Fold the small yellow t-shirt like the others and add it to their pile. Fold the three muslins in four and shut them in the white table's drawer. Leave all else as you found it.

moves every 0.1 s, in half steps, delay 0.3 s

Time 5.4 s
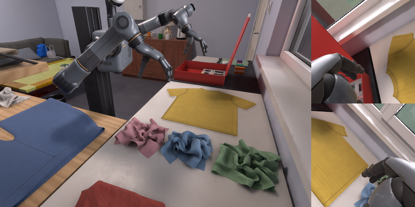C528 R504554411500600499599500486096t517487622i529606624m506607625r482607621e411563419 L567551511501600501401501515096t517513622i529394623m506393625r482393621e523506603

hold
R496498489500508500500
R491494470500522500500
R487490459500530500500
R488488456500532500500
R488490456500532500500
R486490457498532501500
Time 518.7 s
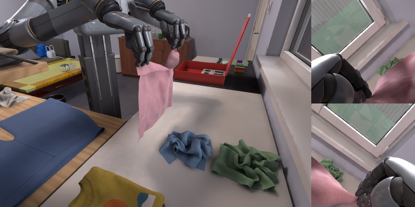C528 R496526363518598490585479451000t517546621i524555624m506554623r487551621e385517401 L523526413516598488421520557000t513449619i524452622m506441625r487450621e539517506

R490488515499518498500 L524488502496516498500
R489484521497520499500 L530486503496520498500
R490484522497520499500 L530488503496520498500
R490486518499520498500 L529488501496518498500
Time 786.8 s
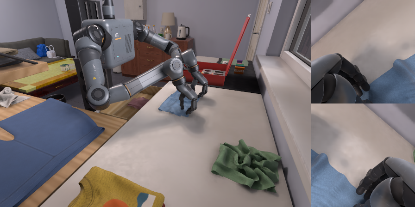C528 R544603428486599507588516456016t517531624i525563625m506563624r486564621e447577406 L567603471486599506412485544015t517469624i525437624m506437624r486437621e535555570

hold
R500502500 L500502500
hold
R500502500 L498502501
R500502500 L498502501
R498502501 L500502500
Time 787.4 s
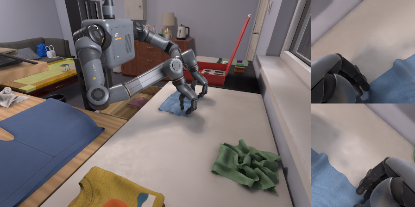C528 R544603428486599507588516455016t517531624i525563625m506563624r486564621e447577406 L567604471486599506412485544015t517469624i525437624m506437624r486437621e535555570

R498502501 L500504500
hold
R498504501 L497502502
R496504500 L493504504
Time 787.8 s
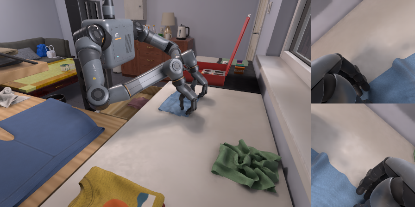C528 R544603429486599507588516455016t517531624i525563624m506563624r486564621e447577406 L567604471486599506412485544015t517469624i525437624m506437624r486437621e535556570

R492502502 L491504505
R492502502 L489502504i500500501
R495502503 L487502506
R495502503 L490502506
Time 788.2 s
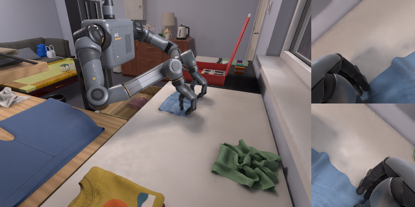C528 R543603429486599507588515455015t517531624i525563624m506563624r486564621e446577406 L566604472486599506412485544015t517469624i525437624m506437624r486437621e534556570

R493502504 L490502506i500499500
R492502502i500501501 L490502506
R494502501 L490502506
R494502501 L490502506
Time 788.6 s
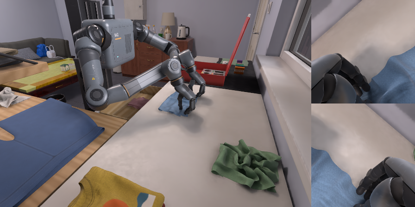C528 R542603430486599507588515455015t517531624i525563624m506563624r486564621e445578406 L564604473486599506412485545015t517469624i525438625m506437624r486437621e534556572

R492502502 L489500504
R492502502 L489502504
R495502503 L490502506
R495502503 L490500506
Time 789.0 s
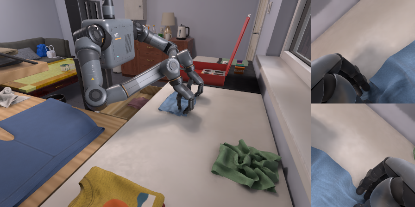C528 R540603430486599507588515455016t517531624i525563625m506563624r486564621e444578406 L561604474486599506412485544015t517469624i525437625m506437624r486437621e533556573

R495502503 L491500505
R494502501i500500499 L491500505
R494502501 L490502503
R497500502
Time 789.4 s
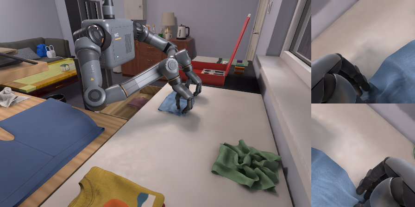C528 R539603431486599506588515455016t517531624i525563625m506563624r486564621e443578406 L559604476486599506412485545015t517469624i525437625m506437624r486437621e533557575

L498504501
R503500501502500499500
hold
R500500500
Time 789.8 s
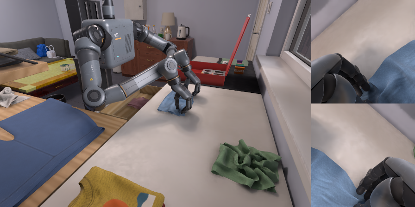C528 R538603431486599506588516455016t517531624i525563624m506563624r486564621e443578406 L558604476486599506412485544015t517469624i525437625m506437624r486437621e532557575

hold
hold
R500500500498500497500 L497502502501500497500t500503499i500497500m500497500r500498500
R500502500497500495500 L495502503500500496500
R498502501497500495500 L493502504500500496500t500505500i501494500m500496500r500496500
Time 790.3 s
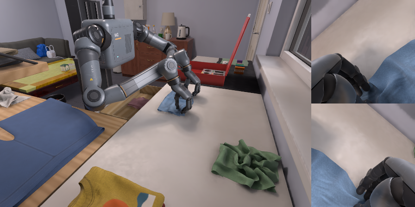C528 R538603431486599507588516456016t517531624i525563624m506563624r486564621e442578406 L558604476486599506412485545015t517469624i525437625m506437624r486437621e532557575

R498502501496500493500 L492502502500500496500
R498502501496500493500 L494502501497500495500t500505500i501493500m500496500r500495500
R500502500497500495500t500503500i500499500m500497500r500497500 L494502501497500495500t500503500i501493500
R502502499498500497500t500504500i500497500m500496500r500496500 L497502502499500494500i501494501
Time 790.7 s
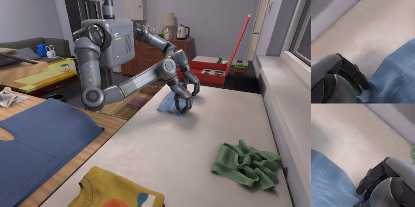C528 R538603431491599504589510455016t517531624i525563624m506563624r486564621e440579406 L557604477490599506411489545024t517473623i525433624m506433624r486433621e532558576

R505502497t500505500m500495500r501494500 L498504501498500492500
R505502497t500504500i500497500m500495500r501494500 L498504501495500491500i500498501
R505502497t500504500i500497501m500495500r501494500 L498504501495500491500
Rt500504500i500497501m500495500r501494500 Li500500501
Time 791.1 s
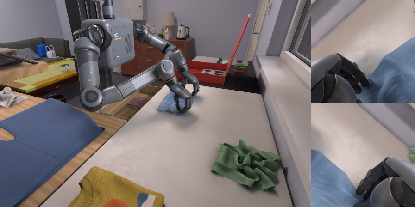C528 R539604431494600503589507455009t517534624i525560624m506559624r486560621e439579406 L556604477495600503411494545031t517476623i526427625m506430624r485430621e531558578

Rt500504500i500497500m500495500r501494500 L500504500
Rt500505500i500495500m500495500r501494499 Li500501500
Rt500506500i500495500m500494500
Ri499495500 Li500501499
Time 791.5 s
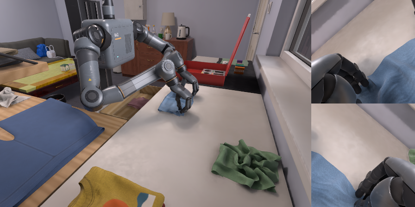C528 R539604430494600503589507455001t517537624i524556625m506553625r487552622e440579406 L556604477499600501411499545031t517476623i526428625m506430624r485430621e530559579

Rt500503499i499493499m500497499r500499500 Li500502499
Rt501514495i499493497m500494497
Rt503529489i499486494m500490495
Rt506541480i498480490m500487493 Li500501500
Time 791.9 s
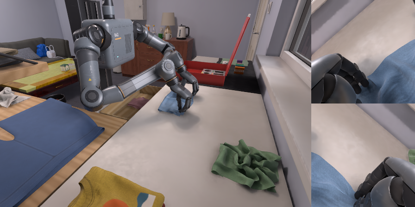C528 R539603430494600503589507455000t517537625i524553626m506551626r487548621e440579406 L556605477499600501411499545030t517476623i526429625m506430624r485430621e530559579

Rt507542478i498478489m500486492
Lm500499500
Rt507541478 Li500501500
Lm500499501
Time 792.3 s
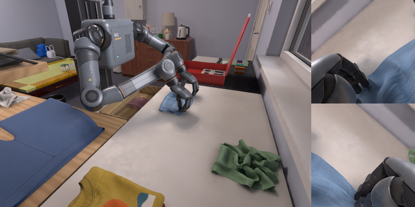C528 R539603430494600503589507455000t515540625i524550624m506551626r487548621e440579406 L556605477499600501411499545030t517476623i526430624m506430624r485430621e530559579

hold
L500504500
Li500501501
L502506499
R502504499
L500508500
Lt500499500i500502500m500501500r500503500
L498506501t501494499i500505499m500502499r501508500
L497506502t501487498i499509498m500504499
L497506502t502479494i499513496m500507498
L497506502t503473489i499516494m500509497r500502500
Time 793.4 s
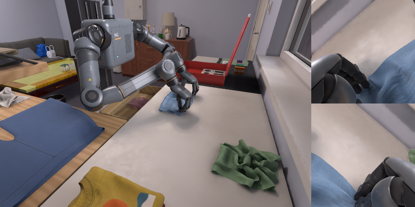C528 R539603430494600503589507455000t515540625i524550624m506551626r487548621e440579406 L556605477500600501411500545028t517476623i525432625m506430625r485431621e529559579

Lt502480492i499512496m500508498r500503500
L498504501t502488495r500503500
L498504501t502490496r500503500
L497506502t502489496i499511497m500503500r500503500
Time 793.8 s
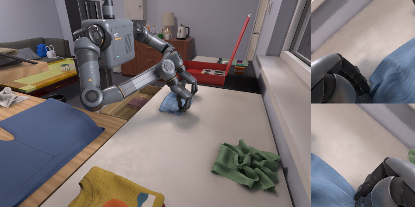C528 R539603430494600503589507455000t515540625i524550624m506551626r487548621e440579406 L555605477499600501411499545000t518457618i525443622m506439622r486438621e529560580

L497506502t502491497i499510497r500503500
L497506502t502488496i499512497m500504500r500503500
L497508502t502490496r500503500
L497508502t502486494i499514495m500505499r500503500
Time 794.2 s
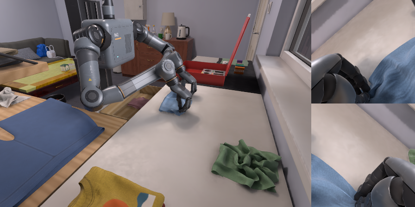C528 R539603430494600503589507455000t515540625i524550624m506551626r487548621e440579406 L555605478500600501411499545000t518456619i524442623m506442622r486442621e529560580

L495508503t502487495r500503500
Lt503482492i499515494m500505498
L497508502
L497508502t504477488i498519492m500507497r500501500
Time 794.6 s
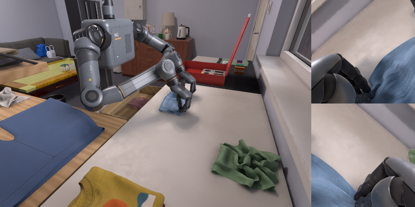C528 R539603430494600503589507455000t515540625i524550624m506551626r487548621e440579406 L554605478500600501411499545000t517456620i524443624m506444623r487445621e529560580

L495508503t504476487i498520491r500501500
Lt504476487i498521491m500508497
Lr500502500
hold
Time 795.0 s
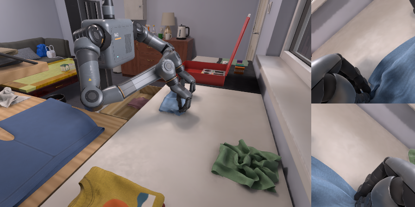C528 R539603430494600503589507455000t515540625i524550624m506551626r487548621e440579406 L553605478500600501411499545000t517455620i524444624m506445623r487447621e529560581

Lt505481490i499518492m500506498
Lt501513505i500497501m500497502r500501500
Lt501508506i500502501m500501502r500503500
Lm500502502
Li500503500m500504500
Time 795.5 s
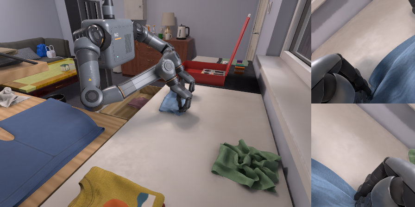C528 R539603430494600503589507455000t515540625i524550624m506551626r487548621e440579406 L553605478499600501411499545000t516451619i524447624m506447623r487449621e528560581

Lt501500502i500506499m500505500
Lt501497500i500505498m500502499
Lt503484493i499513495m500506497
Lt505471484i498522490m500511494
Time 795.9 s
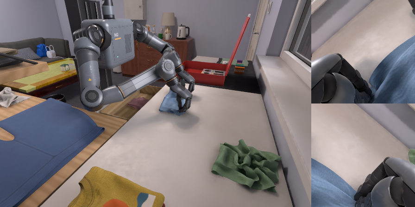C528 R539603430494600503589507455000t515540625i524550624m506551626r487548621e440579406 L553605478500600501411499545000t516455623i524447625m506449625r487452621e529560581

Lt507465480i498525488m500513494
Lt507467481
hold
Lm500513493
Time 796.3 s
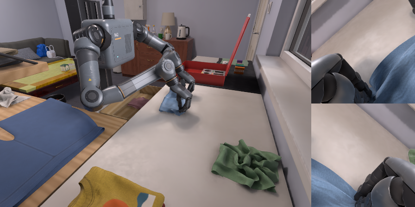C528 R539603430494600503589507455000t515540625i524550624m506551626r487548621e440579406 L553605478500600501411499545000t515453622i524449625m506449625r487452621e529560581

hold
R500500500 L500506500
R500492500 L503498501
R501484497499500498500 L505490501
R501480497 L507482500
R499480498501500497500 L506478499
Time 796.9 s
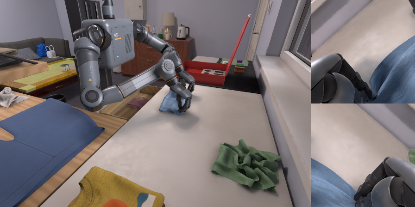C528 R539603430493600503589507455000t515540624i524549624m506551626r487548621e440579406 L553604478499600501411499545000t515452622i524449625m506449625r487452621e529560581

R498482501501500497500 L506480499
R498484501499500498500 L506482499499500498500
R500482500499500498500 L507482500
hold
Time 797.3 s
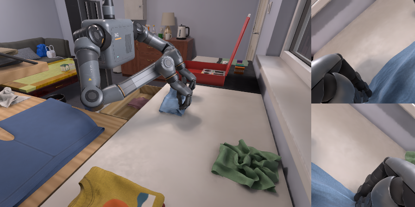C528 R539599430495600503589505455000t515540624i524548624m506552626r487548621e440578405 L554600478499600501411499545000t515452622i524449625m506449626r487452621e530558580

L500496500t502506502i500500499m500500499r500497500
hold
R500500500 L500500500t502505501i500501499m500501499r500497500
Lt502494497i499507497m500503498
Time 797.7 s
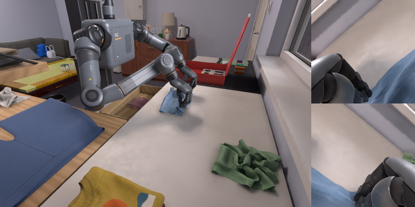C528 R539596430496600502589504455000t515540624i524548624m506552626r487548621e441578405 L555598478500600501411499545000t515453622i524448625m506448626r487451621e530557581

Lt502491496i499508497m500504498
Lt501493497
Lt501500499i500503499m500501499
Lt500501500i500502500
L499500503t500504500i500499500m500498500r500498500
Lt500507501i500496500m500495501r500496500
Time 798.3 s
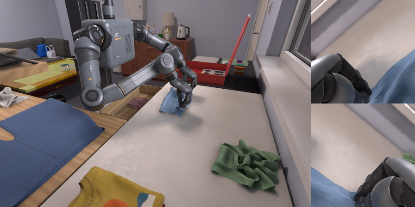C528 R539596430496600502589505455000t515540624i524548624m506552626r487548621e441578405 L555598478500600501411499545000t516455622i524447625m506448625r487449621e530557581

L499502503t500512501i501491500m500491501r499492500
L499502503t500508501i500495500m500495500r500495500
L499502503t500508501i501494500m500494500r499493500
L499500503r500496500
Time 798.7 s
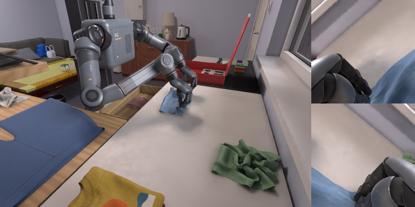C528 R539596430496600502589505455000t515540624i524548624m506552626r487548621e441578405 L555598479500600501411499545002t516462623i524443625m506443625r487445621e530557581

L499500503499500498500t501505500i500495500m500495500r499494500
L499502503i500497500r500497500
L500502504t501504500i500496500m500496500r500495500
L500500504t501502500i500498499m500498499r500497500
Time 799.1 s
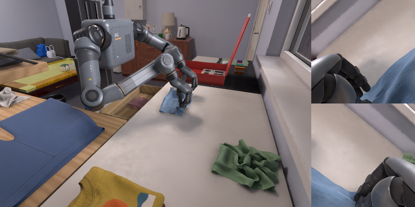C528 R539596430496600502589505455000t515540624i524548624m506552626r487548621e441578405 L555598479500600500411500545016t516470623i525437625m506437625r486438621e530557582

L499500503t500504500i500496499m500496499r500495500
L499500503r500497500
L500502504t500505500i500495500m500495500r500496500
L500502504r500497500
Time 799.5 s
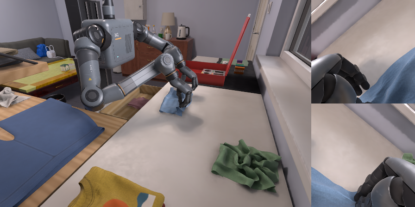C528 R539596430496600502589505455000t515540624i524548624m506552626r487548621e441578405 L555599480500600500411500545023t517473623i525433624m506433624r486433621e529557583

Lt500505500i500496500m500496500r500496500
L499500503m500497500
Lr500498500
hold
